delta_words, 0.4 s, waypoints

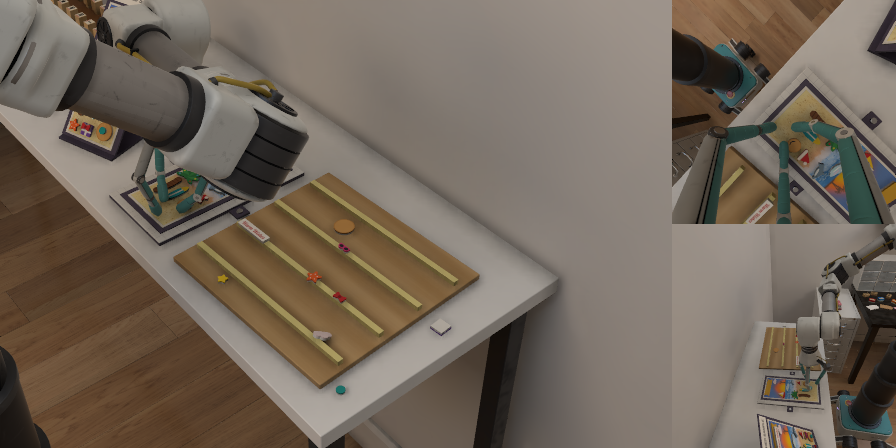R -253 898 1105, -15 99 -6, 59 14 80, 26, tips 0 -20 200, 17 10 200, -17 10 200. Base. Camera 925, 0 65 76, 100 0 0

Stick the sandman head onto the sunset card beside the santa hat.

R up 4 tipaway 0 open 1t500501501i500500500m500500500 B501500500
